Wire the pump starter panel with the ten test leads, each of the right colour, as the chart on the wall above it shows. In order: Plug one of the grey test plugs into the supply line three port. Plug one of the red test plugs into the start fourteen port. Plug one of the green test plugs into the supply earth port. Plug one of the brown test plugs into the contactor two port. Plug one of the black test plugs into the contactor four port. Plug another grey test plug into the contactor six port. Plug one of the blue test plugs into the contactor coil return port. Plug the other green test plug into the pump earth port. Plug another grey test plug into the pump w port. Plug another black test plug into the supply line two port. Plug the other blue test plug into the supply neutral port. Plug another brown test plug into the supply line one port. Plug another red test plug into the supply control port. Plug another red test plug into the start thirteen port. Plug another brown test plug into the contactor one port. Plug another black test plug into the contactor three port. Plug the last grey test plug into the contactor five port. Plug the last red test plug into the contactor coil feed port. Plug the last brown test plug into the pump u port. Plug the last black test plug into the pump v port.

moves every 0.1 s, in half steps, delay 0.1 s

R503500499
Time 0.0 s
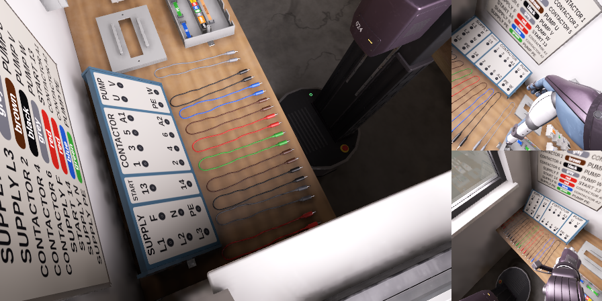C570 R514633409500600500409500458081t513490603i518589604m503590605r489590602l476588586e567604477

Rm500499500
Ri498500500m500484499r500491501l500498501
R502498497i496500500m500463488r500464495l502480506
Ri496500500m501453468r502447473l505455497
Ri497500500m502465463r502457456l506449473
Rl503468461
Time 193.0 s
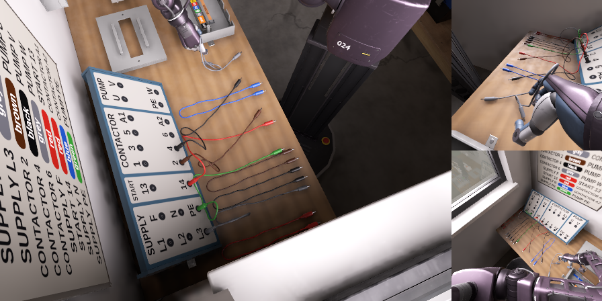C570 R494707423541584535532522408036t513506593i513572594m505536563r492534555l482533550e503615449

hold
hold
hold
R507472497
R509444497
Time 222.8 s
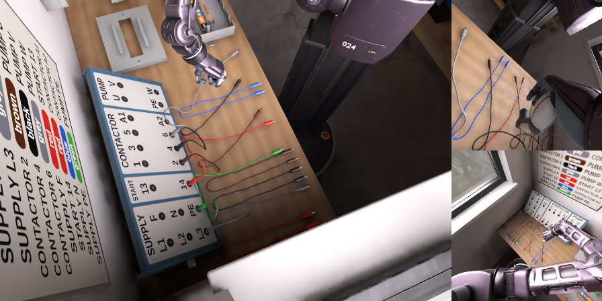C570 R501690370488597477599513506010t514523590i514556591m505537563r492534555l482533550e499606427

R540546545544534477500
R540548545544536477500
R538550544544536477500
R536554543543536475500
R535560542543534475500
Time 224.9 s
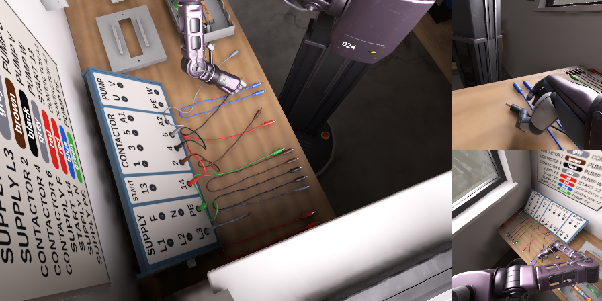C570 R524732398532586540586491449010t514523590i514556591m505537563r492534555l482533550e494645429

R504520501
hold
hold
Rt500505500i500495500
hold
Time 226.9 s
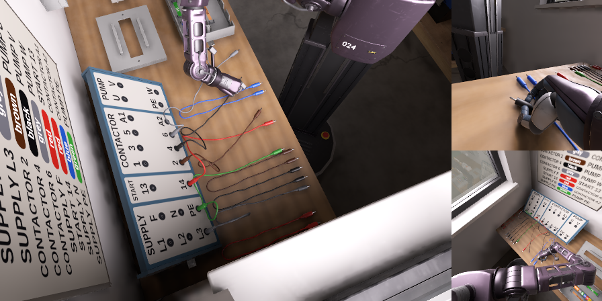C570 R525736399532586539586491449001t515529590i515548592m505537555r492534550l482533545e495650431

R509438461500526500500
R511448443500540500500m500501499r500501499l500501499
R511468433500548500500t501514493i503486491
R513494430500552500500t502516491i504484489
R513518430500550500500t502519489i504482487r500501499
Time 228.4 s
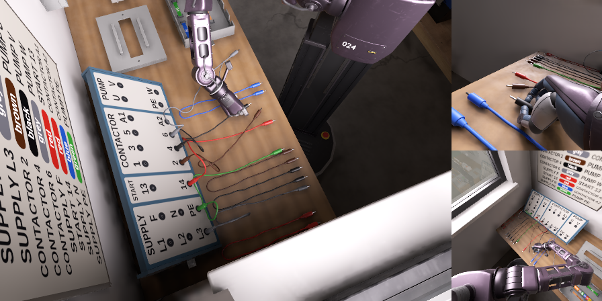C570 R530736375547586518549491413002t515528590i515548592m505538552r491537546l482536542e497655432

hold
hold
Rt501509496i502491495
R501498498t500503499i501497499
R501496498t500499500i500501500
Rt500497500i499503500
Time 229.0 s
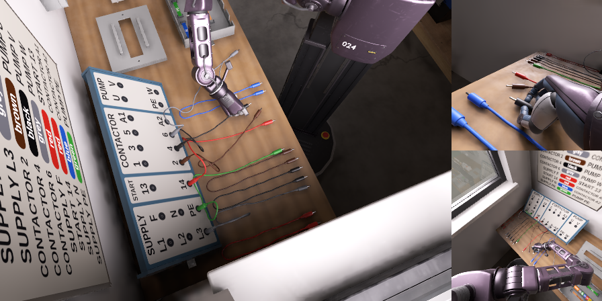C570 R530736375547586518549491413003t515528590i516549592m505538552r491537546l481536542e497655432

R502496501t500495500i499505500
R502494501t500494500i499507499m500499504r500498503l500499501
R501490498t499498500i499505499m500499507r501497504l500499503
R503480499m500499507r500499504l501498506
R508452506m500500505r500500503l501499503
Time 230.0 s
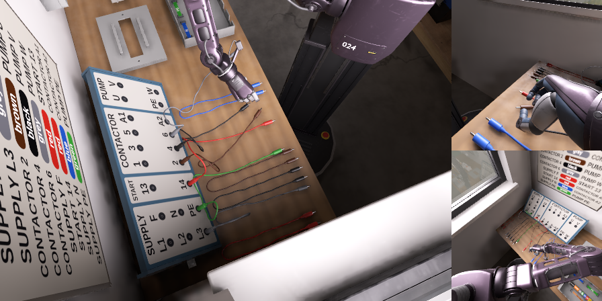C570 R539715383547587516547491412010t514523590i514556591m505536562r492535554l482534548e493622423

R511478577496510495500i500499500r500499501l500500501
R468512567495512497500
R444544542495510497500
R447558518r500500501
R470544502
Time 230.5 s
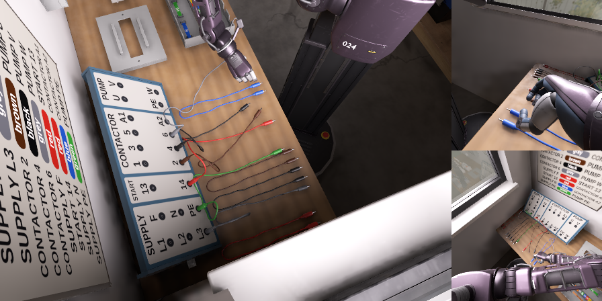C570 R533718396551586508539486409010t514523590i514555591m505536562r492534555l482534549e495622429

R489520498
hold
hold
hold
R522524503
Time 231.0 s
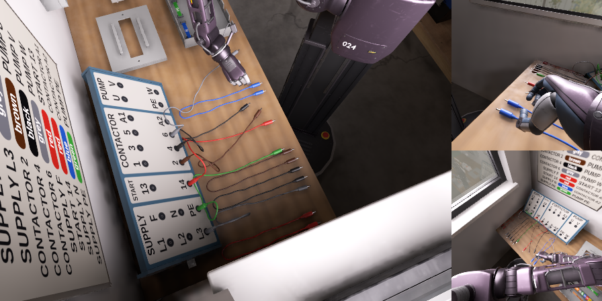C570 R532721396551586509540486409010t514523590i514555591m505536562r492534556l482534549e494625429

R543548507
R549560509
R538556508
R524546504
R512536501l501499501
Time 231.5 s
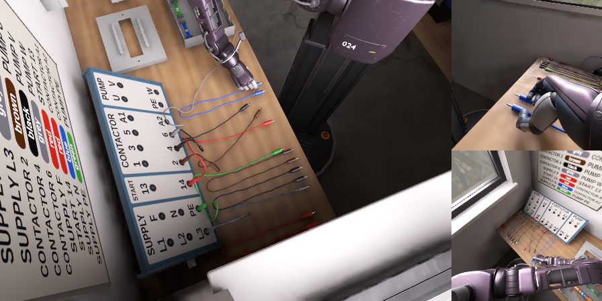C570 R540733398551586509539486409010t514523590i514555591m505536562r492534556l482534549e494636430

R506522499t501505499i501496499r500500499l501499500
Rt500501500i500499500r500499500l500499501
R502502497t501506498i501494498m500500499r500500499l500500499
Rt501511496i501490496m500500497r500500497l500500498
Rt501514494i502488494
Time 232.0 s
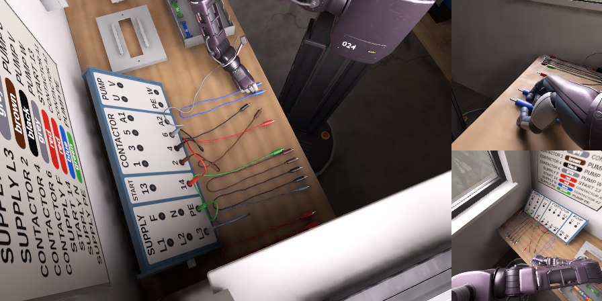C570 R541737398551586509540486409003t515528589i515551590m505536561r492534555l482533549e494641431

Rt501513494i502489494m500500497l501501498
R503502499t501511494i502491495m500500497r500500498l501501498
Rt501511493i502490495r500500498
Rt502517489i503485491m500500497r500500498l500500498
Rt503521485i504481487r500500498l500500498
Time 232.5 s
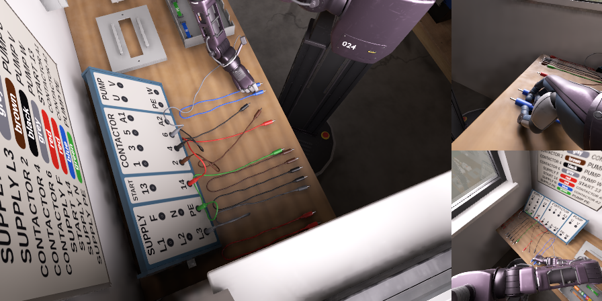C570 R541737398551586509540486409002t515529590i516550590m505536557r492534551l483534546e494642431

Rm500500498r500500498
Rt503524484i504479486m500501498r500500498l500500498
Rr500501498
Rt503523483l500501499
R503502499
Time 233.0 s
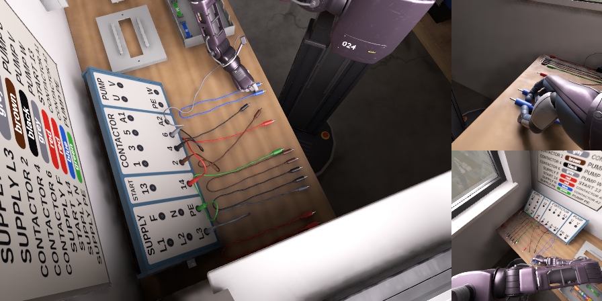C570 R541736398551586509540486409002t515529590i516550590m505537553r492535548l482534543e494641431

R503498499
R503472499i504479485m500501499r499501499
R502440497502498501500
R497412493503486507500t503524481
R494400487507472512500
R489402483510458518500
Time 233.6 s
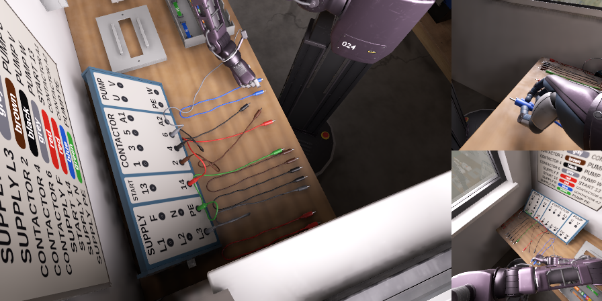C570 R541727397549587511543488410002t515529591i516550591m505538553r491535547l482535543e494631430

R489414481511448519500
R488428478511442517500
R488438478510440514500
R484446477508438510500
R484454477504438508500
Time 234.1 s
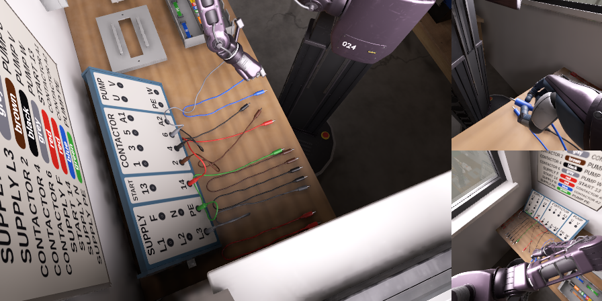C570 R537706394525590535578503437002t515529591i516550591m505538553r491535547l482535543e497605411

R481460478501438503500
R479462477497438501500
R477466477493440496500e514484476
R474470478490440493500e502496497
R471474478482442491500
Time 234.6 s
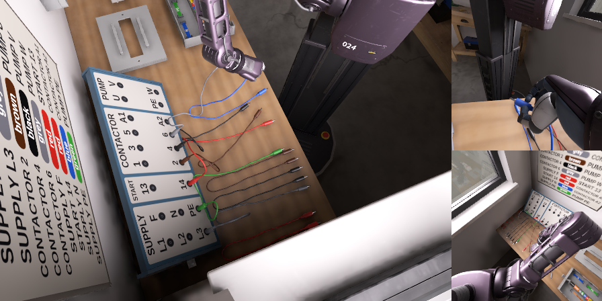C570 R530695388499591541599505491002t515529591i516550591m505538553r491535547l482535543e503595395

R469478477476444489500
R469482477470446487500
R468484476466450487500
R467488478461454486500
R466492480457458489500
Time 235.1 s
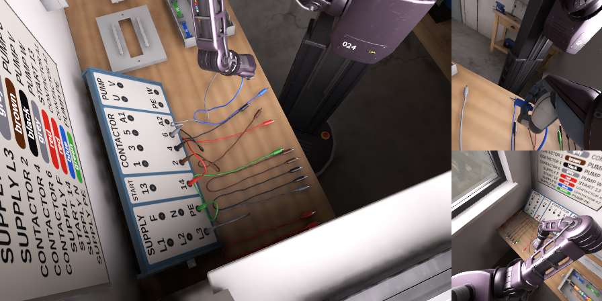C570 R522691382494598520594499533002t515529591i516550591m505538553r491535547l482535543e502595401

R464496481453462491500
R463500480449466493500
R463504480447468494500
R462506482447470496500
R458510480445472500500
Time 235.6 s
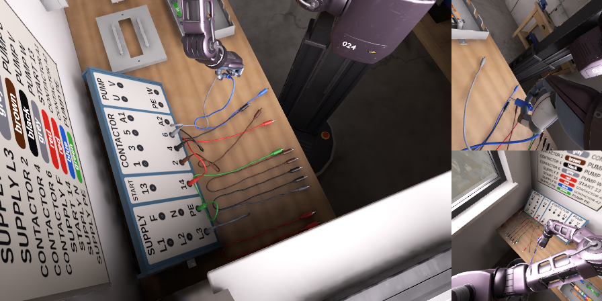C570 R513690375503597478579511560002t515529591i516550591m505538553r491535547l482535543e500601418

R458514477444474501500
R456520476442476505500
R452524475442478507500e498532535
R446532474441480509500t503524480
R439540472445482511500
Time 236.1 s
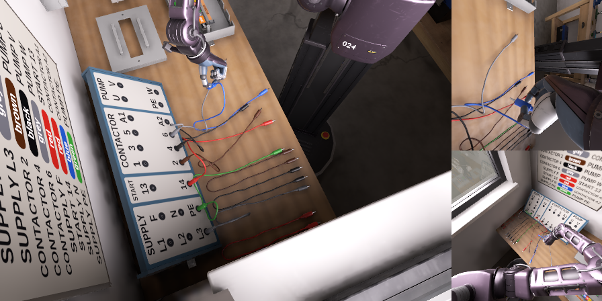C570 R500694368512573432563547562002t515529591i516550591m505538553r491535547l482535543e499611432

R431550466452484511500
R423558464462488511500
R422566463477494506500
R428568464
R441558470499500502500
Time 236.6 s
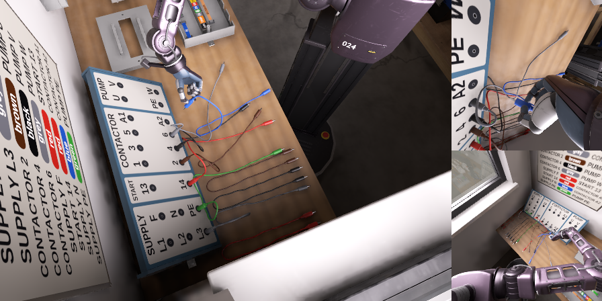C570 R484706360516548414554569549002t515529591i516550591m505538553r491535547l482535543e495628431

R457546479
R476524489
hold
R500500500
hold
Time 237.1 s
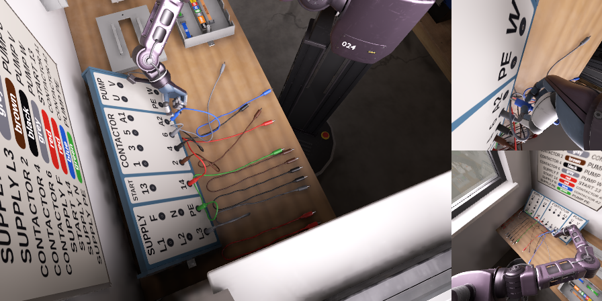C570 R474715356516548414553569548002t515529591i516550591m505538553r491535547l482535543e493642425

hold
R501500498502502501500
R498502499503504502500
R497504498505506503500
R497506498
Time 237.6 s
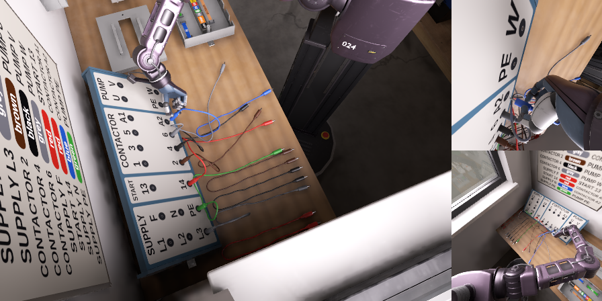C570 R473716356514549414554569548002t515529591i516550591m505538553r491535547l482535543e493642425

R498504496
R497504498
hold
R503498499
hold
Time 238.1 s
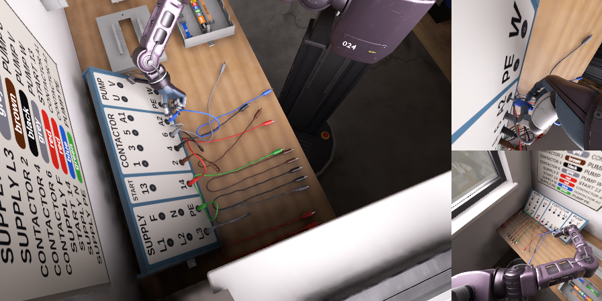C570 R472717355513550414554569548002t515529591i516550591m505538553r491535547l482535543e493644425

hold
Rt504524479i504479486
hold
hold
Ri505478484
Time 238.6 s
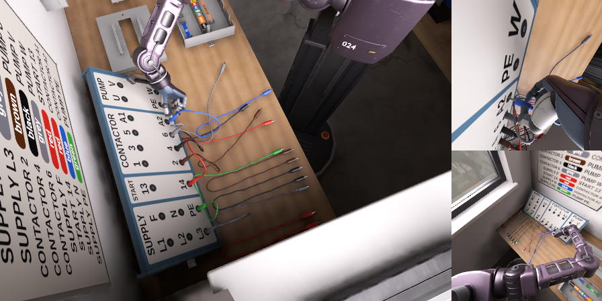C570 R473717355513550414554569548001t516530590i515551593m505538553r491535547l482535543e493643425

R500500500t503522482i505477481
R499502502
R499502502
R497504501
R497504498
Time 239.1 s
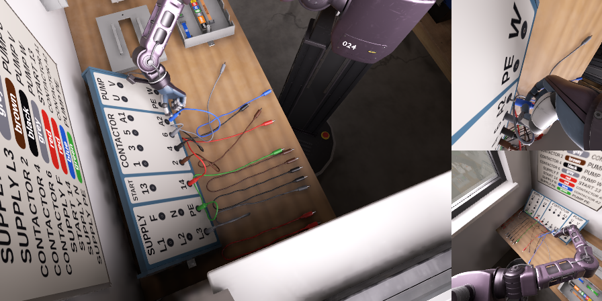C570 R472717356513550414554569549001t515532589i515551593m505538553r491535547l482535543e493644425

R501500498t504521484i506476480
Rt505523484i506474478
hold
hold
hold
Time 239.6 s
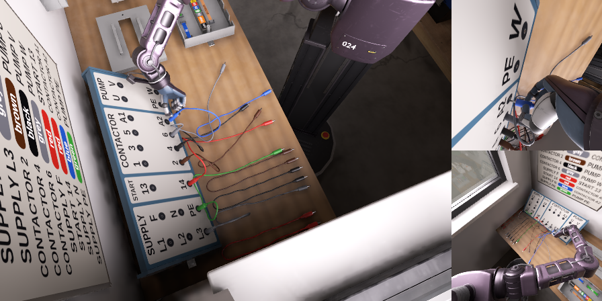C570 R472717356513550414554569548001t514532589i515551593m505538553r491535547l482535543e493643425

hold
R504496501
R507492500
hold
hold
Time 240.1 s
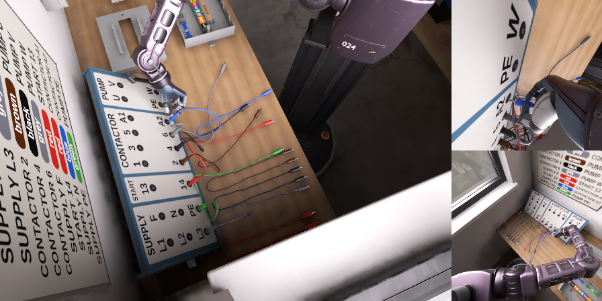C570 R473716356513550414554569549001t514532590i515551593m505538553r491535547l482535543e493643425

hold
hold
R501498498507506500500
R502498497514512500500
R501496496519516500500
R501498496517514499500
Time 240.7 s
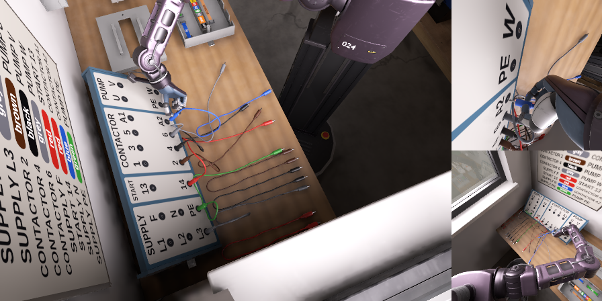C570 R473716356510554416556567549001t514532590i515551593m505538553r491535547l482535543e493642425

R499500494511510498500
R499502497
R498502499
R498502499
R499502497
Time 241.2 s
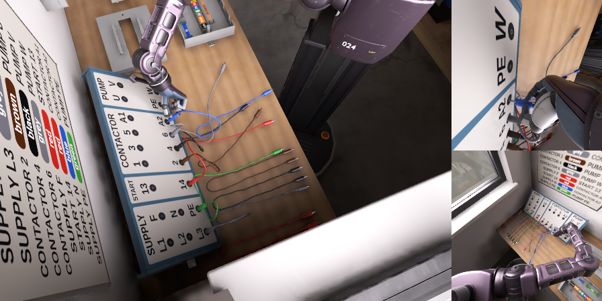C570 R472717355504561421560562551001t514532590i515551593m505538553r491535547l482535543e492643424

R499502497
R498502499
R497502498
R497504498
R498504496
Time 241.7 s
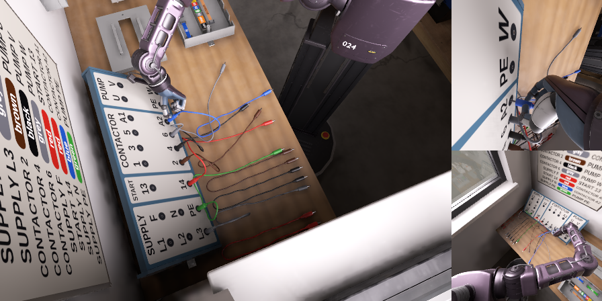C570 R471717355504561421560562551001t514532590i515551593m505538553r491535547l482535543e492644423

R501498498
hold
hold
hold
R503500499
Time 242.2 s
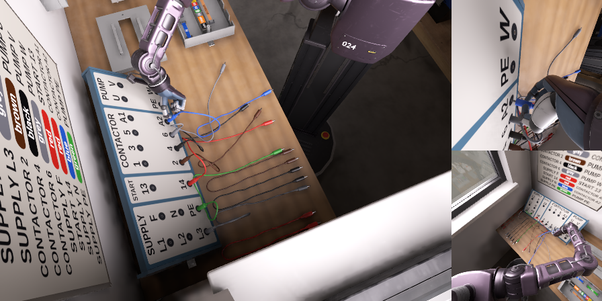C570 R471717355504561421560562551001t515532590i515551593m505538553r491535547l482535543e492644423

hold
R501502498499500504500t505526480i507473476
R497506498496498509500t505526479i507472475
R492510494495498511500
R487510491499502509500t505525480
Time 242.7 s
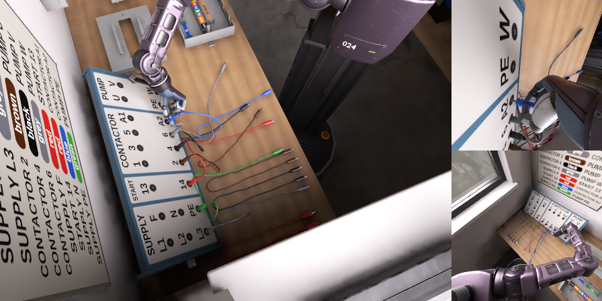C570 R471718355503560420558564550000t514532589i515552593m505538553r491535547l482535543e492644424

R483510489503504507500
R482510488
R480512487502504504500
R477514485
R474514485502502504500
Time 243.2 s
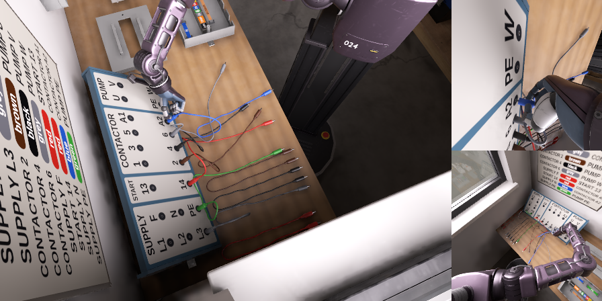C570 R469719354499561421556566550000t511535588i514554593m505538553r491535547l482535543e492647422

R474512485
R476512486
R477512487501502503500
R487510491499502502500
R501504498497500501500
